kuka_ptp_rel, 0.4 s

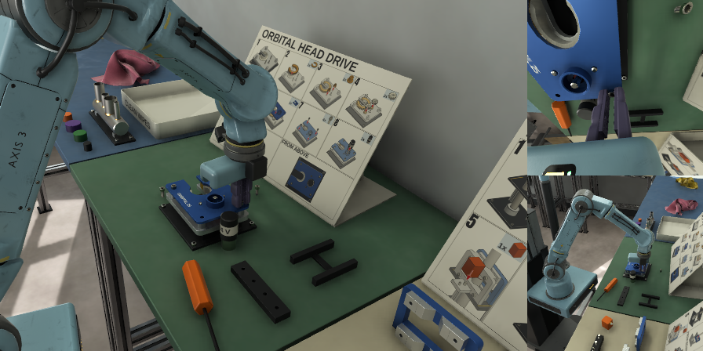R joints -31 23 -9 106 -12 60 77, 490 191 68, 1 -1 -100, 96 30 0, 8. Torso joints 423. Base. Camera 221 -458 542, 37 77 -52, 92 -40 5

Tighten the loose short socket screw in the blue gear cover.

PTP_REL {A1 -6.02, A2 0.29, A3 -8.56, A4 0.42, A5 4.62, A6 0.22, A7 40.47}
GRIP(0.0)
